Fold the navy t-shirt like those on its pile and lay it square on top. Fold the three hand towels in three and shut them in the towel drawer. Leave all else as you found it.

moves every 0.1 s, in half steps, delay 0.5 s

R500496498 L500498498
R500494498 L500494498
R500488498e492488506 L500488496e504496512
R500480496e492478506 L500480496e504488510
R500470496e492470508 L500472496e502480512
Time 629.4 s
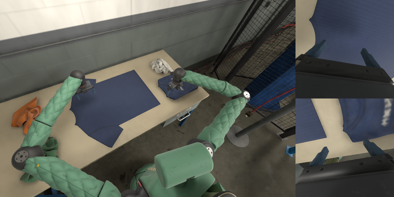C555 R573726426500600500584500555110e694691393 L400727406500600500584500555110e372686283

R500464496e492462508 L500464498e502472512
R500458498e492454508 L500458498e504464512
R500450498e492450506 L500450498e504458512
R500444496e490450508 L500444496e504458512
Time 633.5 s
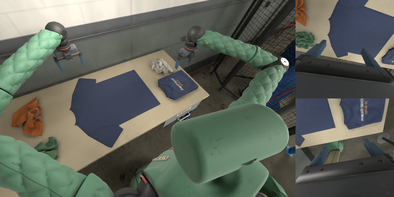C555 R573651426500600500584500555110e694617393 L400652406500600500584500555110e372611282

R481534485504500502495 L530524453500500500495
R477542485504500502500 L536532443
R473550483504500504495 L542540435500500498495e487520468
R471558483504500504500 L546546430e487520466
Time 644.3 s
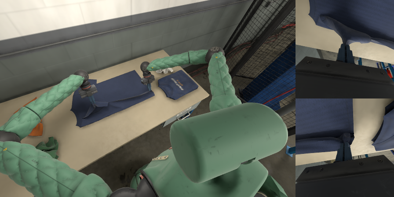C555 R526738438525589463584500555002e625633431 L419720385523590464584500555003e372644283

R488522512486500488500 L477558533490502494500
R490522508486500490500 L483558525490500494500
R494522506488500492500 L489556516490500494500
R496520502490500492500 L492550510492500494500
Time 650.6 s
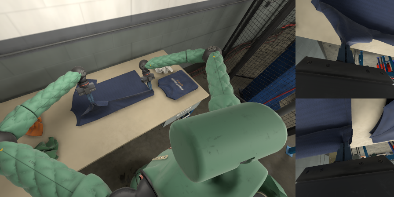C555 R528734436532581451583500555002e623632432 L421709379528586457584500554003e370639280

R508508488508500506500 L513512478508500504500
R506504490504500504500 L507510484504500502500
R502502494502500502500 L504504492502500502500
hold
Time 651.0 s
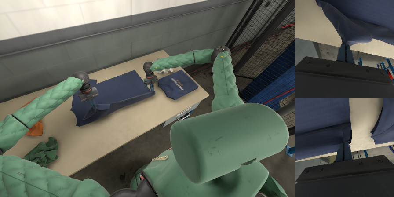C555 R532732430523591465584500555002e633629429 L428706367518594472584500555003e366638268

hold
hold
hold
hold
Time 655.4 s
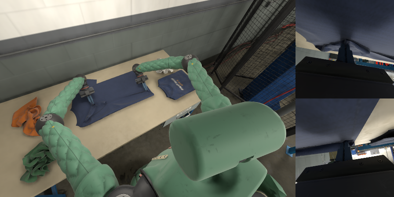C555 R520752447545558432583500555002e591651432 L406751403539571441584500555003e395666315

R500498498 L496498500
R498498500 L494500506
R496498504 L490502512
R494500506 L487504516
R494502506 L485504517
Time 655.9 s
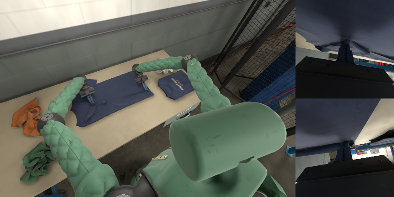C555 R520752448545557432583500555002e590652432 L406751403539571441584500555003e396666316

R496502504 L487504516
R496500502 L490502510
L494502506
hold
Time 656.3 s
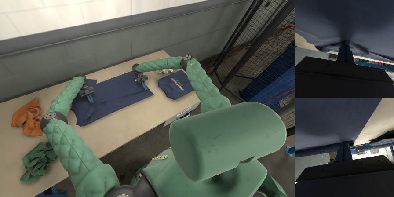C555 R519752448545557432583500555002e589652432 L404752405539571441584500555003e398667318

R500496498 L498500496500500500500
L500500494
hold
hold
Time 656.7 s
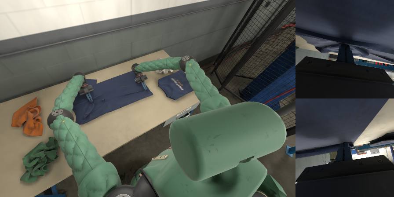C555 R518753450545557432583500555002e587653432 L401753409539571441584500555003e404668323

L502496494
hold
hold
hold
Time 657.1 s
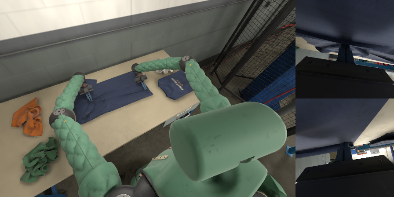C555 R518753450545557432583500555002e587654432 L401753410539571441584500555003e405668325

L502494494
hold
hold
hold
R502496498500500500510 L500498494500500500510
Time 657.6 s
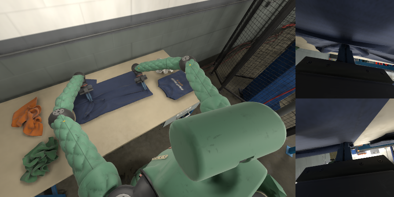C555 R518753450545557432583500555002e587654432 L401753410539571441584500555003e404668324

R502496498500500500505 L500500496500500500504
R500498498500500500514 L500504496500500500510
hold
L502500496
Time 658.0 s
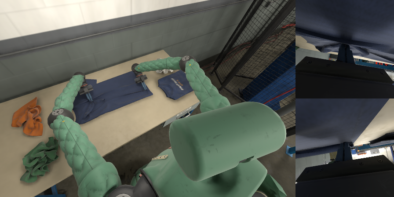C555 R518753450545557432583500555002e587654432 L401752409539571441584500555003e404668324

hold
R500494496502500500521 L502498496500500500521
R500494498 L500498496
R500496500500500500503 L500498496500500500503
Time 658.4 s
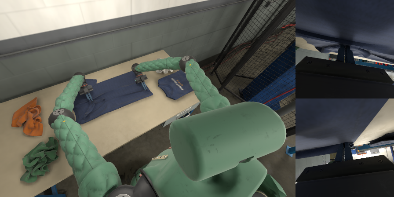C555 R518754450545557432583500555014e587654432 L401753410539571441584500555006e405668324

R498492502502500502500 L498492500504500502500
R494486506508500504500 L494484504508500506500
R490474512512500508500 L490472510512500508500
R485464519514500510500 L488460514514500510500
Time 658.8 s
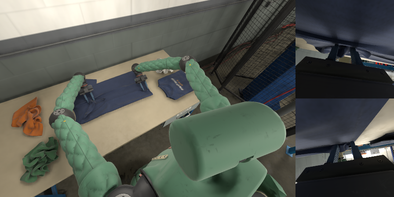C555 R518753450545558432583500555037e587653432 L401753410539570441584500555037e405669325

R483458523518500511500 L487454516516500511500
R481458527523500515496 L489454516520500513496
R481458531527500517500 L488458514525500515500
R479454535531500519494 L491454516527500517494e482464491
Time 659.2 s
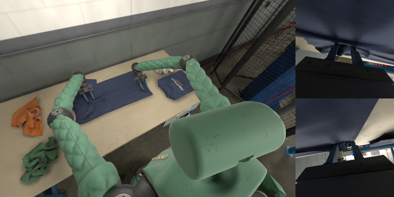C555 R517752452544561434583500555040e588652432 L400752411537574443584500555040e404667324

R477452537531502519500 L492454514525500515500
R475448541529500521500 L493450516527500515500
R475448543529500519500 L494454514525500515500
R475450543527500517497e496470500 L494454512523500515497
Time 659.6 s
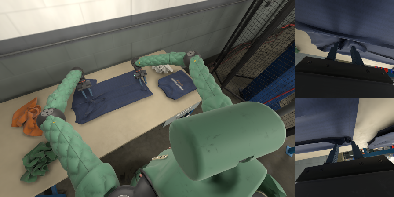C555 R513744457537574444583500555040e592645433 L397743415530584454584500555040e397660319

R477458537523500515500 L496460510518500511500
R481462531518500511500 L498466508516500509500
R489472522512500508500 L498476504512500506500e502492504
R492480512508500506500 L498484502508500504500
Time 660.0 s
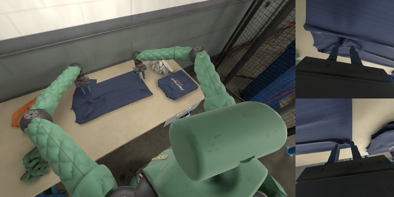C555 R509736465527587459583500555034e599635434 L396735419520593468584500555034e389651312

R496488504 L498490500
R498492500502500502500
hold
hold
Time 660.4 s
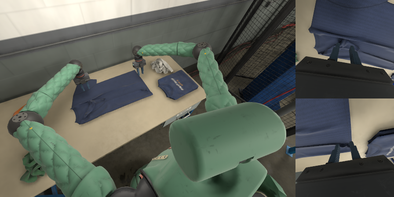C555 R504726474517596476583500555031e603628434 L395726422511598483584500555031e384645306

hold
hold
hold
L502496494
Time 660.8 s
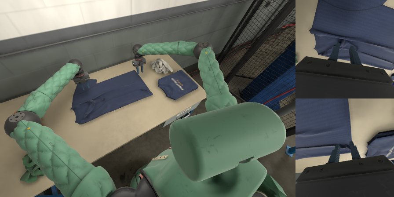C555 R503725476514597478584500555031e603627434 L395725422510598485584500555031e383643305

hold
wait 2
B501500500
B504500500
B508500500
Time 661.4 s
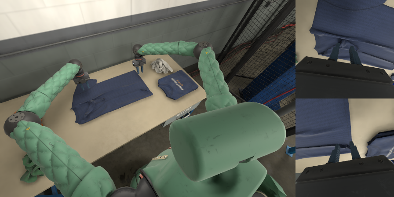C555 R503725476514597478583500555031e604627434 L395725422510598485584500555031e383643305

B513500500
B516500500
B518500501
B520500501
B521500500
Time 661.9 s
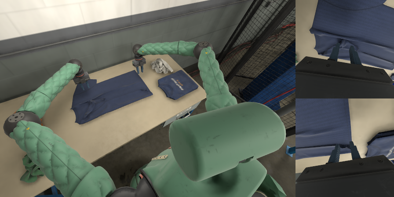C555 R503724476514597478584500555031e603627434 L395725422510598485584500555031e382643305

B521500500
B519500501
B517500501
L500496496 B515500500
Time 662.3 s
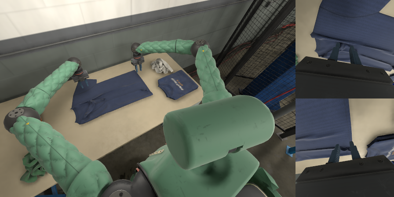C555 R499725482514596478583500555031e599627440 L391725428510598485584500555031e379643311

B511500500
B506500500
hold
hold
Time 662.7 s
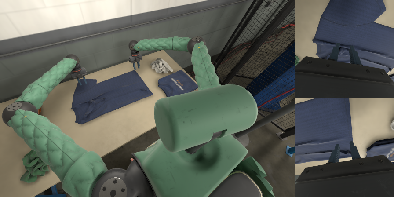C555 R494725489514596478583500555031e595627447 L386725435510598485584500555031e374643317

hold
hold
hold
R498500502 L494502502502500500500
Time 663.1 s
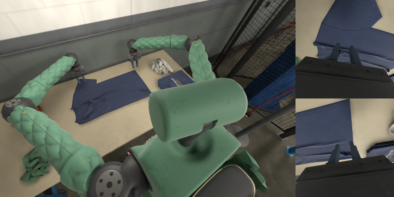C555 R492725492514596478583500555031e592627451 L383725439510598485584500555031e371643321

R496502508502500500500 L490504508504500502500
R493508516502500502500 L481508517506500504500
R489516524504500502500 L471514527508500506500
R487526532506500504500 L461524539510500508500
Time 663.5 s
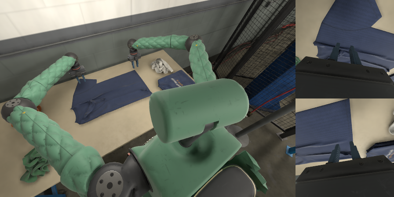C555 R492724492514597478583500555031e592627451 L383725439510598485584500555031e371643321

R485530541506500504500 L456532546514500510500
R485536541506500504500 L454536546516500511500e538530547
R485538537506500504500 L457538541516500511500e538528545
R487538530508500504500 L465538535516500511500
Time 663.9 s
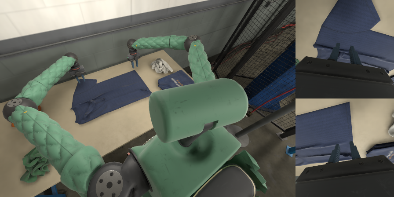C555 R491725494514597479583500555031e590628451 L382726440509599487584500555031e372644322

R489540524508500504500 L471540527516500511500
R493540516508500504500 L477542521516500511500
R494542512506500504500 L482544515514500510500
R496542506 L490544508
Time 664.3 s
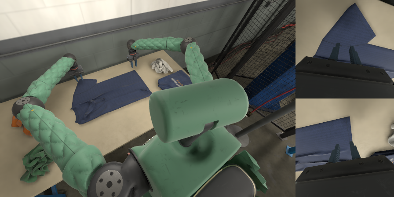C555 R488733503511598482583500555031e585633451 L372733451503600496584500555031e376648327

R498540504e454540492 L492542504504500502500
R500536500 L496536502
R500528500 L498528500
R500518498 L500516498
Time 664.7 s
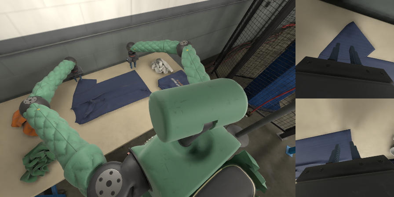C555 R485743509509599487583500555031e580639451 L365743458495600508584500555031e379652330

R500508498 L500508496
L500502496
hold
hold
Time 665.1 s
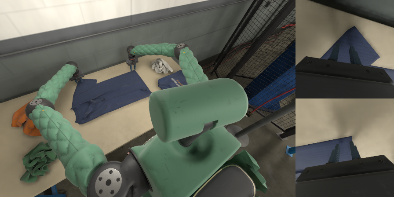C555 R485751511508599488583500555031e577644450 L364751459493599511584500555031e381658331

hold
hold
hold
R500498496 L500498498
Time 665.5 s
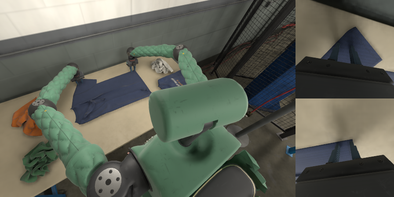C555 R485755511508599488583500555031e576646450 L364755460493599511584500555031e382660332

R500502496 L500500496
R500502496 L500502496
R500502498502500500494 L500504496500500500494
R500502498 L500504498
hold
R500502498
R500504498500500500495 L500504496500500500495
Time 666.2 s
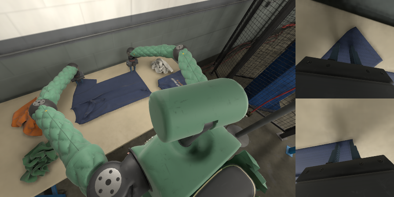C555 R485756511508599488583500555031e575646450 L364756460493599511584500555031e383660332

hold
R502502496500502500495 L500504496500500500495
hold
R502502498500500500495 L500502498500500500495
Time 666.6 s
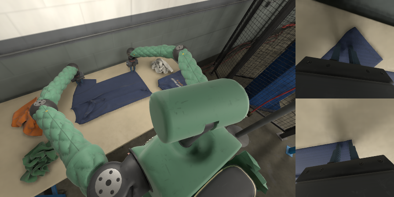C555 R485756511508599489583500555025e575646450 L363756460493599511584500555025e383661333

hold
R502502496500500500497 L500502496500500500497
hold
L500502496500500502495
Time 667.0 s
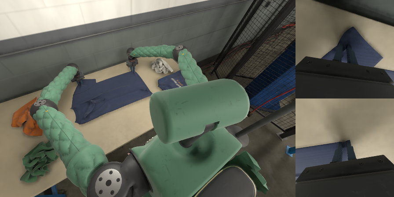C555 R485756511508599489584500555015e575647450 L363756460493599511584500555015e383661333

hold
R502500498
hold
R502502496
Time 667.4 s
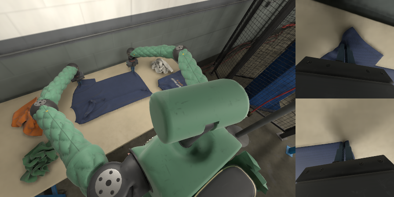C555 R485756511507599489584500555006e575647450 L363756460493599511584500555005e383661333

hold
hold
hold
hold
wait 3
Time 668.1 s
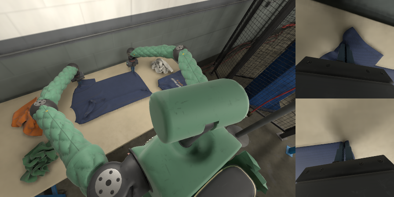C555 R485756511507599489584500555006e575647450 L363756460492599511584500555003e383661333

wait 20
L500504496
hold
L500502496
hold
hold
hold
hold
hold
hold
hold
hold
hold
hold
L500504496
hold
L500502496
hold
hold
hold
hold
hold
hold
hold
hold
hold
hold
hold
R500496496
R500498496
R500500498
hold
hold
hold
hold
hold
hold
hold
R500496496
hold
hold
hold
R500496496
hold
hold
hold
R500496496500500500505
hold
hold
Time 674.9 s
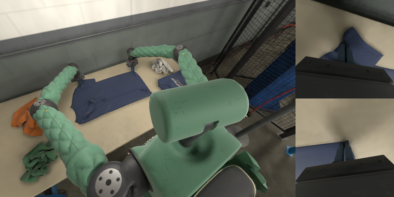C555 R484756511507599489584500555006e575646450 L363756460492599511584500555003e383661333

hold
R500496498500500500495
R500496498500500500495
R502496498500500500495
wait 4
